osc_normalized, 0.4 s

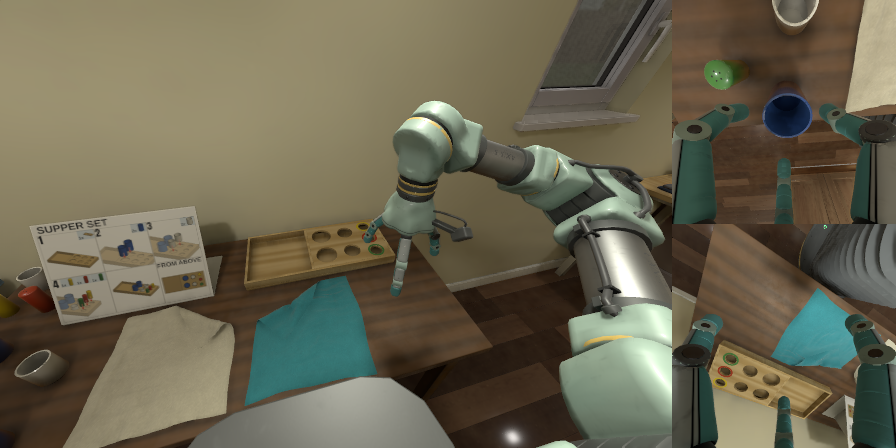R 392 -223 278, 0 0 -100, 0 100 0, 142, tips 0 -82 147, 71 41 147, -71 41 147. L 330 610 133, 0 0 -100, 42 -91 0, 89, tips 0 53 147, 45 -26 147, -45 -26 147. Base. Head -14 38. Camera 108 -19 614, 77 -19 -61, -24 -97 0

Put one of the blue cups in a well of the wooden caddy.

[0.000, 0.000, 0.000, 0.000, 0.000, 0.000, -1.00, 0.000, 0.000, 0.000, 0.000, 0.000, 0.000, 0.000, 0.000, 0.000, 0.012, -0.049, -0.146, 0.000, 0.000, 0.000, -0.26, 0.000, 0.000, 0.000, 0.000, 0.000, 0.000, 0.000, 0.000, 0.000, 0.000, 0.000, 0.000, 0.000, 0.000]
